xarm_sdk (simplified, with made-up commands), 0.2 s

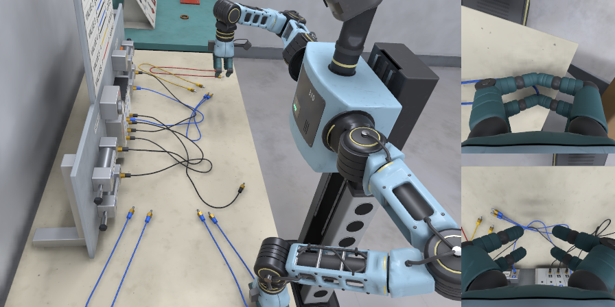R 290 -371 193, -1 0 -100, 0 100 0, 36, tips 19 -26 110, 19 26 110, -19 26 111, -19 -26 110. L 243 390 6, -13 -4 -99, -25 97 0, 0, tips 19 4 107, 19 -5 108, -19 -5 108, -19 5 108. Base. Camera 475 792 842, -16 -74 -65, -99 13 11
right.set_servo_cartesian([289.8, -371.5, 193.2, 179.9, -0.4, -180.0])
right.set_gripper_position(270)
right.move_thumb(18.6, -26.0, 110.4)
right.move_index(18.6, 25.8, 110.0)
right.move_middle(-18.6, 26.4, 110.7)
right.move_ring(-18.6, -25.7, 110.0)
left.set_servo_cartesian([243.2, 390.2, 5.8, -179.9, -8.0, -165.2])
left.set_gripper_position(0)
left.move_thumb(18.6, 3.8, 107.3)
left.move_index(18.6, -5.2, 108.3)
left.move_middle(-18.6, -5.2, 108.2)
left.move_ring(-18.6, 5.2, 107.9)
base.move(0.0, 0.0, 0.0)

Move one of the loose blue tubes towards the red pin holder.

right.set_servo_cartesian([289.8, -371.5, 193.1, 179.9, -0.4, -180.0])
right.set_gripper_position(275)
right.move_thumb(18.6, -26.5, 110.1)
right.move_index(18.6, 25.9, 109.9)
right.move_middle(-18.6, 26.6, 110.8)
right.move_ring(-18.6, -26.9, 110.4)
left.set_servo_cartesian([242.3, 392.5, -2.9, -180.1, -7.9, -165.2])
left.move_thumb(18.6, -8.9, 95.2)
left.move_index(18.6, 14.2, 87.5)
left.move_middle(-18.6, 14.2, 87.9)
left.move_ring(-18.6, -14.0, 87.1)
